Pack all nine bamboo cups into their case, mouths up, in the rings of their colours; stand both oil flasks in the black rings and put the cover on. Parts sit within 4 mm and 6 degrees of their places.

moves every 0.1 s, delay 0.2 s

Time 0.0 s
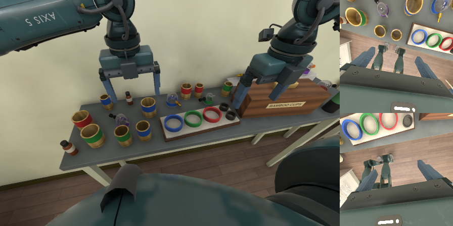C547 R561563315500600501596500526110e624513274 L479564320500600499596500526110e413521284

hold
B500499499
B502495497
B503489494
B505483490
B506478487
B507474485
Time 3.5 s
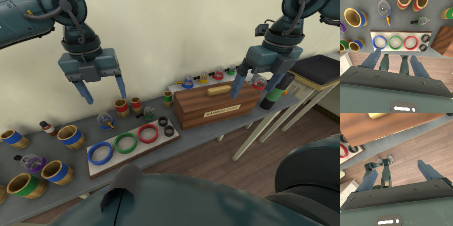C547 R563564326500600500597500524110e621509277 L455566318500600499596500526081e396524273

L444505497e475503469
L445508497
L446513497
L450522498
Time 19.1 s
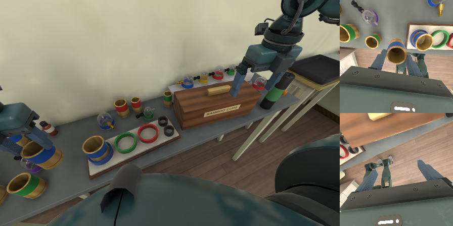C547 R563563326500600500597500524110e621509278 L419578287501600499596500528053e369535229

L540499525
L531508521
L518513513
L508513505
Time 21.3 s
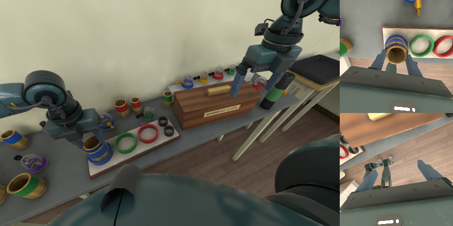C547 R563563326500600500597500524110e621509278 L440598300500600499596500528053e379540256

L500500500500501500509
L500500500500500500500
hold
L500496500
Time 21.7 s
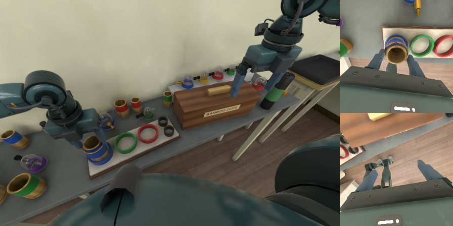C547 R563563326500600500597500524110e621509278 L440598300500600499596500527062e379540256

L500488500
L499476500
L499464500500499500500
L489461502500497500495
L472469505500496500500
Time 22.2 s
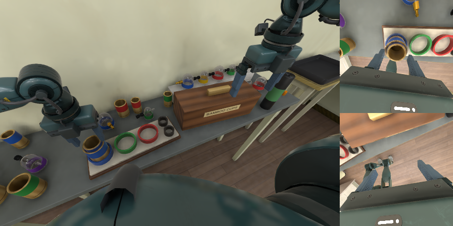C547 R563563326500600500597500524110e621509278 L440593300500600499596500527062e379538256

L456480507500495500500
L448488508499494500500
L444494508500494500500
L443497509500494501500e491498476
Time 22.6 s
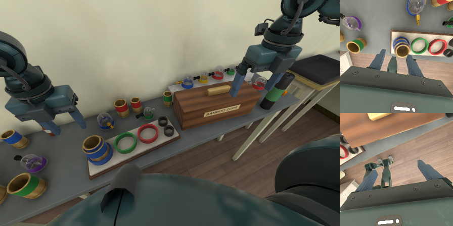C547 R563563326500600500597500524110e621509278 L429579302501600500595499533057e376534249

L443499509500493501500
L444499509500492500500
L444501509500492500500
L444501509500493501500
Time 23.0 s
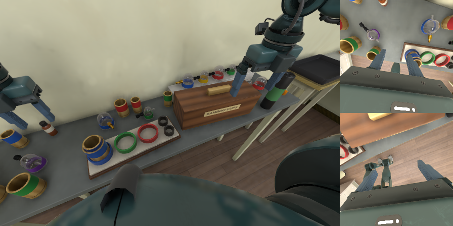C547 R563563326500600500597500524110e621508278 L405577306501600499591500542057e372533239

L444501509500493501500
L444502509500493501500
L444506509500492501500
L445510509500493501500
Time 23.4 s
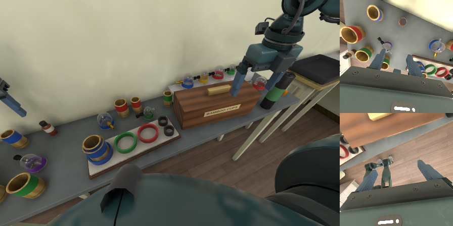C547 R563563326500600500597500524110e621508278 L381577310501600499586499551057e371534236

L453518508500494501500
L465528507500494500500
L478537505500494501500e503509507
L491540503501495501500e501511501
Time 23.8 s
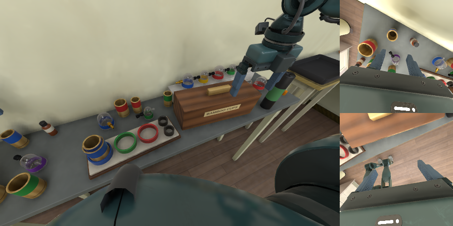C547 R563563326500600500597500524110e621508278 L358581313501600499580500560057e372535240

L499536502501496501500e500510499
L500526500
L501514501500499500500
hold
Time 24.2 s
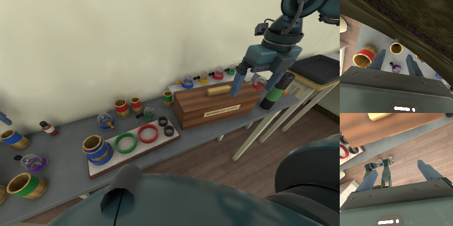C547 R563563326500600500597500524110e621509278 L352597315501600500575500566057e373540242

hold
L500500500
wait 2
L500506500
L499512500
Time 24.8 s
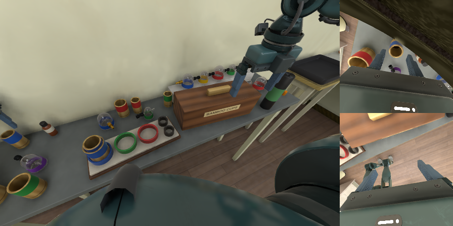C547 R563563326500600500597500524110e621509278 L352601315501600500574500567057e373541243

L499514500
L500512500
L501508500
hold
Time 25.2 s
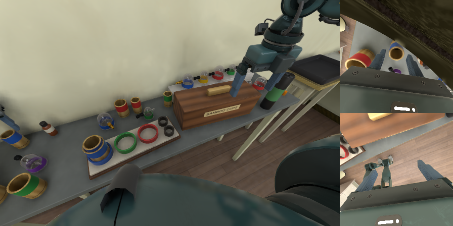C547 R563563326500600500597500524110e621509278 L352605315501600500574500567057e373543243

L500500500
L500500500500500500479
hold
hold
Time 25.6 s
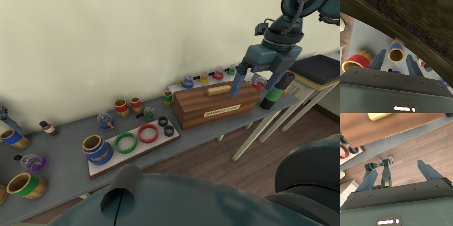C547 R563563326500600500597500524110e621509278 L352607315501600500574500567057e373543243

hold
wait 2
L500498500500500500494
L500493500
L500484500
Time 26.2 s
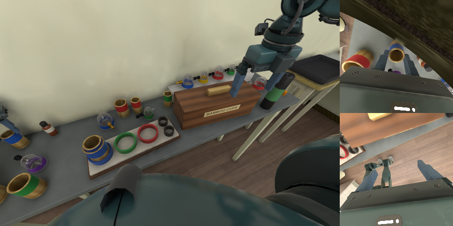C547 R563563326500600500597500524110e621509278 L352607315501600500574500567042e373543243

L500471500
L500460500
L504454499
L511454497
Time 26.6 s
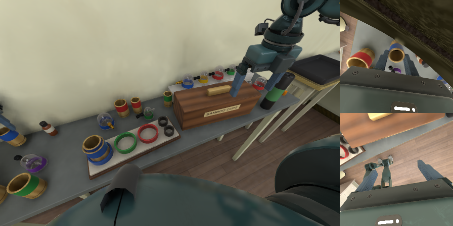C547 R563563326500600500597500524110e621509278 L352600315501600500574500567042e373541243

L526461495
L539470494
L548480493
L551486492
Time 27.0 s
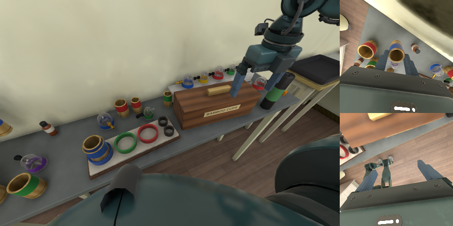C547 R563563326500600500597500524110e621508278 L358582314500600500574500567042e372535240

L552490492
L552492492e500494498
L553494492
L554495492
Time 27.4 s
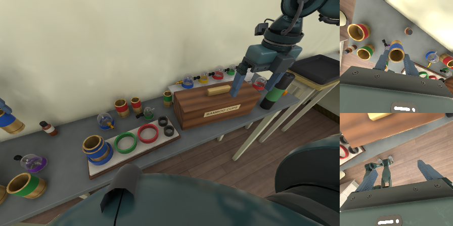C547 R563563326500600500597500524110e621508278 L379574310500600500575500567042e371534237

L554495492
L554495493
L554495492
L553496492
